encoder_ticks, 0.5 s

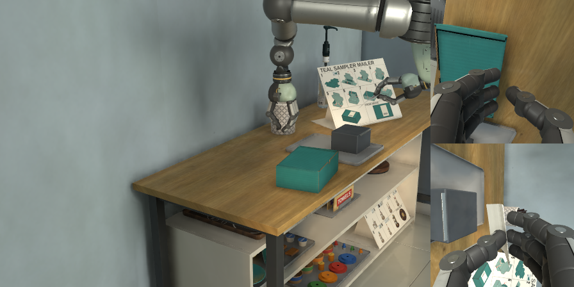R joints 36 92 -114 136 54 -10 48, 396 -326 976, 89 25 -37, 36 9 93, 0, tips 0 -3 142, 23 15 147, 0 11 145, -23 15 146. L joints 98 20 -115 90 -69 8 -5, 549 102 947, -1 0 -100, 96 27 -1, 7, tips 0 13 144, 23 -11 146, 0 -11 146, -23 -11 147. Torso joints 806. Base. Camera -379 1564 1473, 61 -73 -32, -78 -63 -4
2454,3100,748,3595,2668,1929,2595,0,0,-3,142,23,15,147,0,11,145,-23,15,146,3168,2274,744,3068,1267,2145,1993,7,0,13,144,23,-11,146,0,-11,146,-23,-11,147,806,0,0,2048

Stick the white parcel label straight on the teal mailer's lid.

2452,3099,746,3594,2672,1931,2594,0,0,2,139,23,15,146,0,5,142,-23,15,146,3168,2274,744,3068,1267,2144,1994,7,0,14,144,23,-11,146,0,-11,146,-23,-11,146,806,0,0,2048
